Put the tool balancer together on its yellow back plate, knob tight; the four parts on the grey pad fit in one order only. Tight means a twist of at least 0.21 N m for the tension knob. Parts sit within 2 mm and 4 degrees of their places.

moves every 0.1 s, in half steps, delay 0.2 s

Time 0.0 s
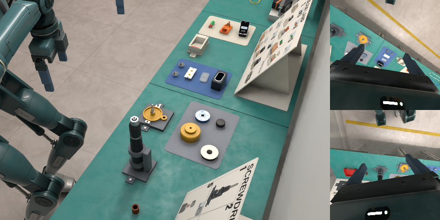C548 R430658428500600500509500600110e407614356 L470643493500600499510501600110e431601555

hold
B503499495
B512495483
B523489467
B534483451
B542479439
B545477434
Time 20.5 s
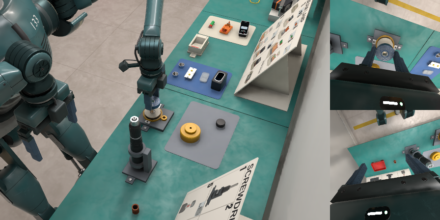C548 R440658374500600500547500588110e392615316 L491710451500600500539500592049e492629521

L500510500
L500510500
L500510500
L500510500
L500510500
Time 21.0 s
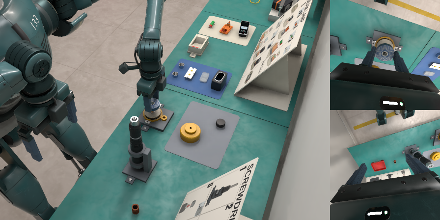C548 R440658374500600500547500588110e392615316 L491712451500600500539500592049e492630521

L500510500
L500510500
L500510500
L500510500
L500508498
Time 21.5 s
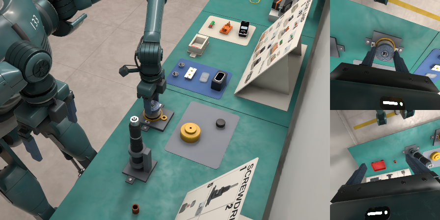C548 R440658374500600500547500588110e392615316 L491715451500600500539500592049e493631520

L500508498e503496497
L500510500
L500510500
L500510500
L500508500
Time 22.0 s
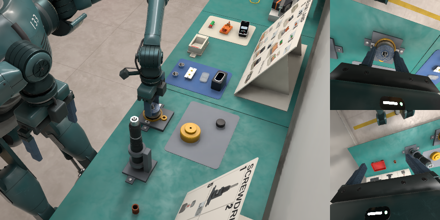C548 R440658374500600500547500588110e392614316 L491718451500600500539500592049e493632519

L500508500
hold
hold
L500502500500500502514
L500500500
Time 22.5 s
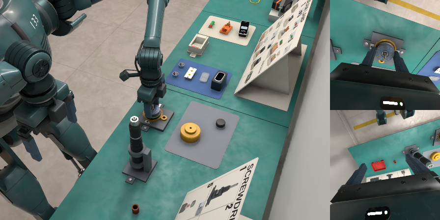C548 R440658374500600500547500588110e392614316 L491719451501600500539499592049e494632518

L500498500
L500494500498500500518
L505484497
L512472490500502500500
L536468477
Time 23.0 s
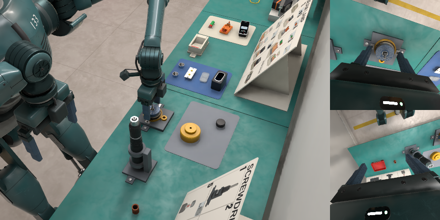C548 R440658374500600500547500588110e392614316 L491718451500600500539500592076e493632519

L559472462
L577482449500502500500e518486447
L583492446500504498500
L584498444
L579504448500502500500
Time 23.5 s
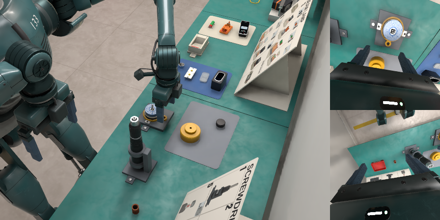C548 R440658374500600500547500588110e392614316 L505712442500600500541500591081e496629512

L562508460500502500500
L543510472
L521510486
L510508494
hold
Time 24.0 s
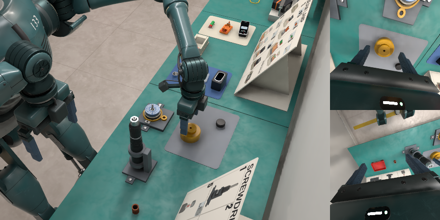C548 R440658374500600500547500588110e392615316 L521713431499600500542500591081e499632498

L500502500
hold
hold
hold
L500516500
L500534500
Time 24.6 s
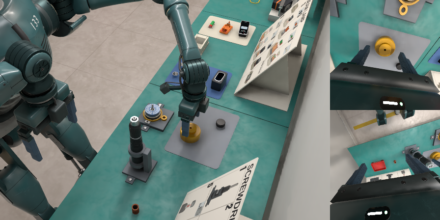C548 R440658374500600500547500588110e392615316 L522714431500600500542500591081e500632497

L500544500
L500538498
L498522498
L498508500
hold
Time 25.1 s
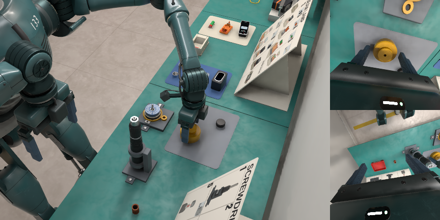C548 R440658374500600500547500588110e392615316 L522723431500600500542500591081e500637495

L502500500500502500460
L502500500500502500460
L500500500500500500460
L500500500500500500460
L500500500500500500490
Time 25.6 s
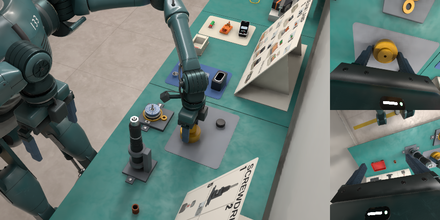C548 R440658374500600500547500588110e392615316 L522723431500600500543500590065e500637495

L500500500500500500490
L498496500500500500490
L498482502
L493466505e497476512
L474450517e493466531
L452440533e487458550
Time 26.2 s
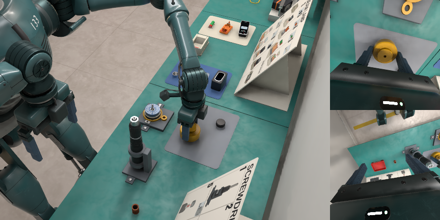C548 R440658373500600500547500588110e392615316 L521720431500600500543500590064e500636496

L435440543
L428444548
L423448551
L423458551
L428492548
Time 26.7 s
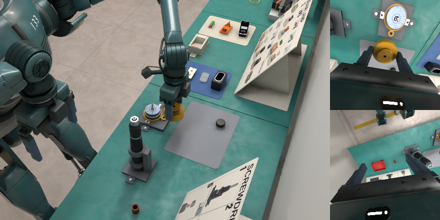C548 R440658374500600500547500588110e392615316 L506705441501600500543500590064e496627509

L436526541
L460546526
L483546513e502514500
L495532503e504506493
L500514500
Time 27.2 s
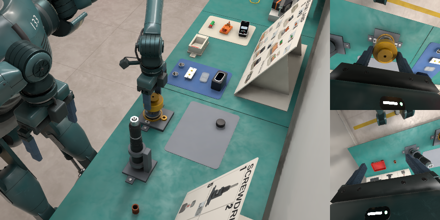C548 R440658374500600500547500588110e392615316 L491708451500600500543500590064e492628521

L500504500
hold
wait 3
L500500500
L500504500
L500508500
